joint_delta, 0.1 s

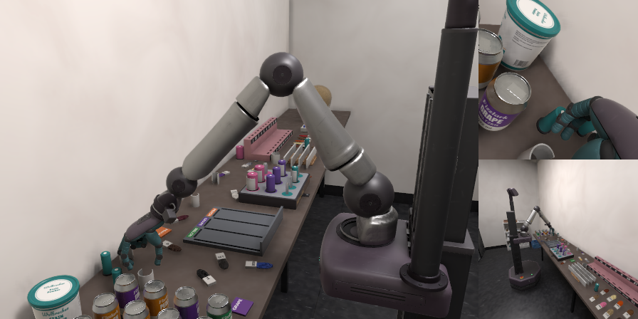R joints -7 37 11 100 2 8 -14, 590 186 75, 0 -1 -100, 90 44 0, 53, tips 15 13 124, 24 81 126, 6 81 125, -10 40 66, -22 39 59. Torso joints 562. Base. Camera 55 900 642, 33 -89 -33, -94 -34 -3

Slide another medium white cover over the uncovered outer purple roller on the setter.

R504502505500500497498500t500499500i500500499m500500499r500500499l500500500 B500500500
